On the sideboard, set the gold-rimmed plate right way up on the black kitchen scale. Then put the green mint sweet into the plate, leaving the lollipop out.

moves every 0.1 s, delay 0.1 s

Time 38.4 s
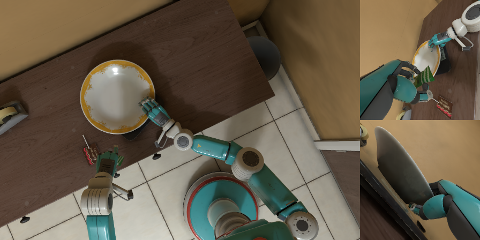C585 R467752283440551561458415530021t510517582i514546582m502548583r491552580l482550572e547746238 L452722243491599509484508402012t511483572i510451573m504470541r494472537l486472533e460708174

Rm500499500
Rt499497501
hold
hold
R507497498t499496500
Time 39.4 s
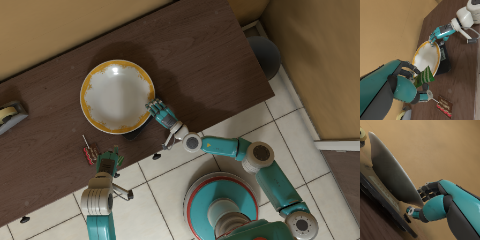C585 R475749280440551561458415530025t509513582i514547582m502547583r491548580l482549572e555747242 L452722243491599509484508402012t511483572i510451573m504470541r494472537l486472533e460708174

R522482493496500496500t500502500 L502502503502500501500
R519477494493500493500 L502505510503499502500
R517474494491499490500 L501510520505497504500
R515475495490499490500 L501515529508496506500
R511480496492499492500 L502521538511495508500
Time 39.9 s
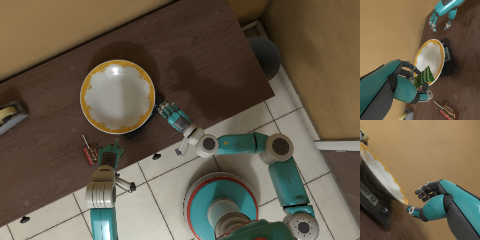C585 R485739277447564555448424539023t510515582i514547582m502547583r491548580l482549572e566739248 L452725249486598515487513402012t511483572i510451573m504470541r494472537l486472533e460709176

R507487497494499495500e503481503 L502524544512495509500
R504494498497499497500 L502525547513495509500
R502498499499500499500 L502525546513494509500
L501522541511495508500
L501518534509496507500
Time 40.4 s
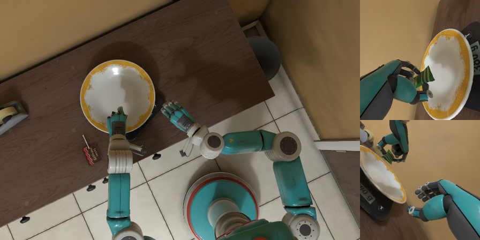C585 R487735276451572549443431544023t510515582i514547582m502547583r491548580l482549572e568731250 L451739276468588534493534406012t511483572i510451573m504470541r494472537l486472533e466716194

L502512523507497505500
L503507512505498504500
L502503504
R501499498
hold
